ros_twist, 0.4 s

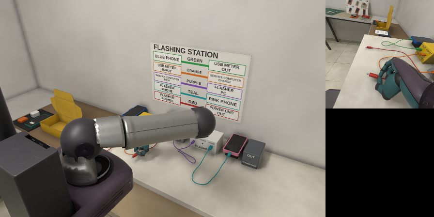R 452 160 955, -44 10 -89, 28 96 -3, 0, tips 18 39 106, 19 54 107, 7 44 64, -10 42 57, -22 41 52. Base. Camera -258 -480 1723, 73 50 -47, 56 -83 -2

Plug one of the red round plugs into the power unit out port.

twist: {linear: {x: -0.030, y: -0.049, z: 0.003}, angular: {x: 0.01, y: 0.02, z: 0.47}}
gripper: {position: 0.000}
thumb: {thumb_x: 0.000, thumb_y: 0.000, thumb_z: 0.000}
index: {index_x: 0.000, index_y: 0.000, index_z: 0.000}
middle: {middle_x: 0.000, middle_y: 0.000, middle_z: 0.000}
ring: {ring_x: 0.000, ring_y: 0.000, ring_z: 0.000}
little: {little_x: 0.000, little_y: 0.000, little_z: 0.000}
cmd_vel: {linear: {x: 0.000, y: 0.000}, angular: {z: 0.000}}
